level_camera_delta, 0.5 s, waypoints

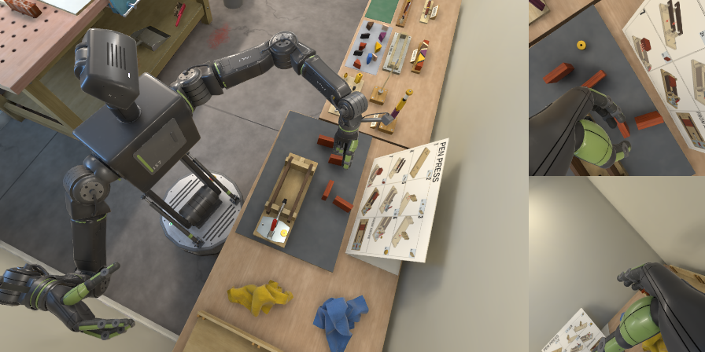R -312 607 0, 91 9 40, 40 -5 -91, 96, tips 15 -12 123, 21 106 124, 4 106 125, -13 107 122, -28 104 102. L 262 837 405, -11 65 -75, -30 -75 -60, 26, tips 16 -26 124, 24 -68 125, 6 -67 125, -10 -41 66, -21 -39 60. Base. Camera 1030, -2 92 40, 100 2 0

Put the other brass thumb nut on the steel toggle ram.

R500500500500500500500 L554483632567501475501t500500500m500501500r500500500l500500500 B500500500
